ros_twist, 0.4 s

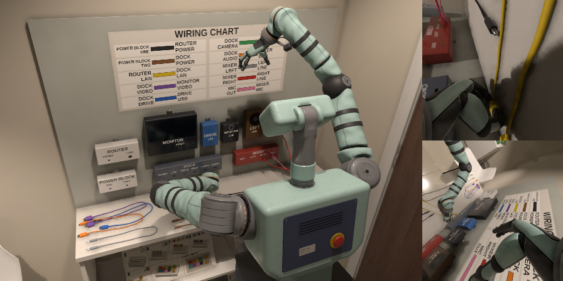R 534 -82 606, 44 -29 -85, 27 94 -19, 81, tips 13 -10 103, 18 89 104, 3 90 105. L 647 89 3, 62 37 -69, -50 86 0, 4, tips 15 -27 90, 15 -50 92, 5 -37 57. Base. Camera -507 480 921, 82 -30 -48, -34 -94 1

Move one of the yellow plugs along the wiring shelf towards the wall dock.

right_twist: {linear: {x: 0.000, y: 0.000, z: 0.000}, angular: {x: 0.00, y: 0.00, z: 0.00}}
right_gripper: {position: 0.081}
right_thumb: {thumb_x: 0.000, thumb_y: 0.000, thumb_z: 0.000}
right_index: {index_x: 0.000, index_y: 0.000, index_z: 0.000}
right_middle: {middle_x: 0.000, middle_y: 0.000, middle_z: 0.000}
left_twist: {linear: {x: -0.015, y: 0.015, z: 0.021}, angular: {x: 0.00, y: 0.00, z: 0.02}}
left_gripper: {position: 0.000}
left_thumb: {thumb_x: 0.000, thumb_y: -0.016, thumb_z: -0.008}
left_index: {index_x: 0.003, index_y: 0.015, index_z: -0.008}
left_middle: {middle_x: 0.000, middle_y: 0.000, middle_z: -0.008}
cmd_vel: {linear: {x: 0.000, y: 0.000}, angular: {z: 0.000}}
